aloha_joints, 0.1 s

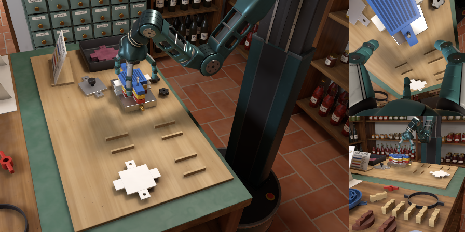R joints 22 30 106 -35 -108 -141, 471 -222 169, 0 -1 -100, -17 99 -1, 134, tips 0 -76 153, 65 37 153, -65 38 153. Torso joints 722. Base. Camera 1082 557 856, -55 -52 -65, -72 69 6
[0.380, 0.518, 1.847, -0.618, -1.881, -2.464, 0.90, 0.000, -0.076, 0.153, 0.065, 0.037, 0.153, -0.065, 0.038, 0.153, 0.722, 0.000, 0.000, 0.000]

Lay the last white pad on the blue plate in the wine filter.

[0.258, 0.576, 1.777, -0.675, -1.926, -2.384, 0.90, 0.000, -0.075, 0.153, 0.065, 0.038, 0.153, -0.065, 0.037, 0.153, 0.722, 0.000, 0.000, 0.000]
